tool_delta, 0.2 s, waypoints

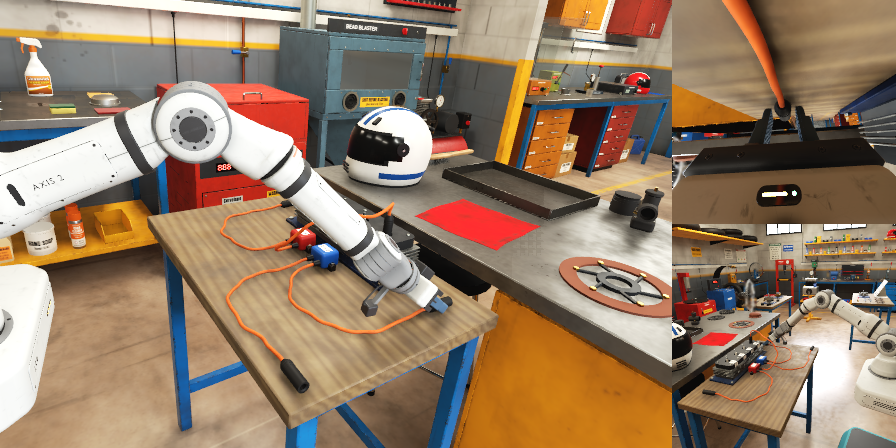R 248 508 776, 65 64 40, -52 0 86, 33. Base. Camera 530, 3 41 91, 100 -8 0

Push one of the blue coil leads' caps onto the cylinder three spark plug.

R502500503500500500468 B500500500
